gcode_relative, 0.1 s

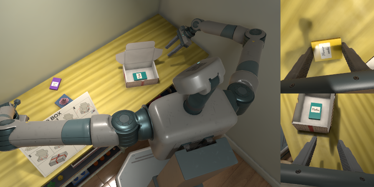R 666 -235 163, 4 57 -82, 99 -11 -3, 56. L 419 741 14, 0 0 -100, -29 -96 0, 74. Base. Camera -229 350 1367, 45 -22 -86, -30 -95 8

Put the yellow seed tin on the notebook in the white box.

T1 G91 G1 X0.3 Y0.2 Z-0.2
T2 G91 G1 X0.9 Y-2.4 Z14.3 A0.0 B0.0 C0.0 S70.4
